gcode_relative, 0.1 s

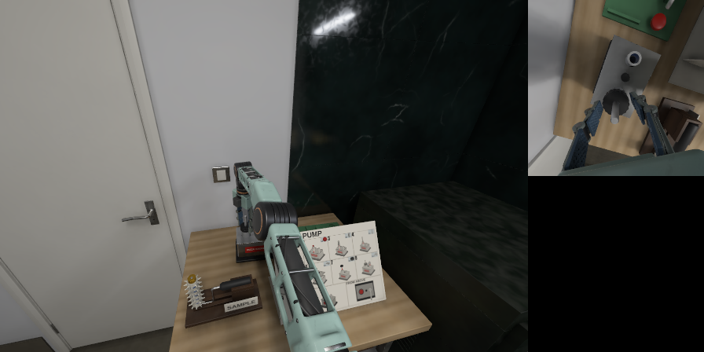R 737 40 162, 3 0 -100, -84 -53 -2, 62. Base. Camera 10 115 754, 88 -20 -43, -22 -98 0

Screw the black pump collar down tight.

G91 G1 X0.0 Y0.0 Z0.0 A-0.2 B0.1 C6.6 S62.3
